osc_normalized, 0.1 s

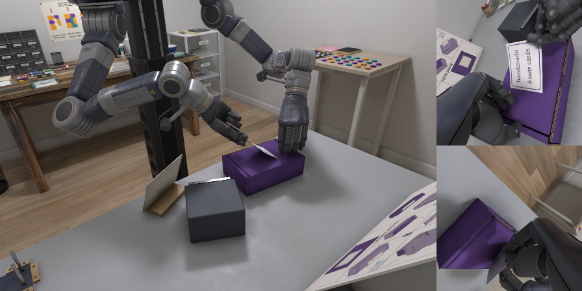R 517 -44 113, 80 39 -45, -60 52 -61, 0, tips 15 54 120, 23 48 125, 5 42 121, -10 43 56, -22 42 51. L 565 72 75, 1 -1 -100, -58 81 -1, 30, tips 15 -24 124, 21 -69 125, 4 -69 125, -12 -70 121, -28 -72 109. Base. Camera 1013 -469 473, -71 50 -50, 59 80 -5

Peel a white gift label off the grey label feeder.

[-0.003, -0.011, -0.016, 0.000, 0.000, 0.000, 1.00, 0.000, 0.000, 0.000, 0.000, 0.000, 0.000, 0.000, 0.000, 0.000, 0.000, 0.000, 0.000, 0.000, 0.000, 0.000, 0.000, 0.000, 0.000, 0.000, 0.000, 0.000, 0.32, 0.000, 0.000, 0.000, 0.000, 0.000, 0.000, 0.000, 0.000, 0.000, 0.000, 0.000, 0.000, 0.000, 0.000, 0.000, 0.000, 0.000, 0.000]
